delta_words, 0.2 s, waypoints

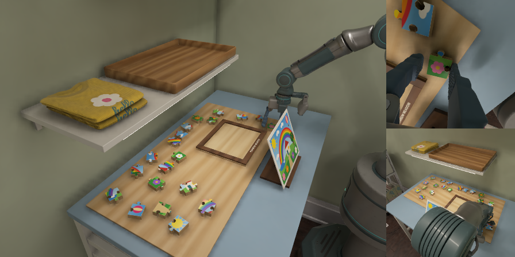R 399 666 1052, 0 100 0, 96 -1 -28, 57. Base. Camera 694, -1 54 84, 100 1 0

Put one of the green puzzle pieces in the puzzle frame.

R down 6 tipaway 0
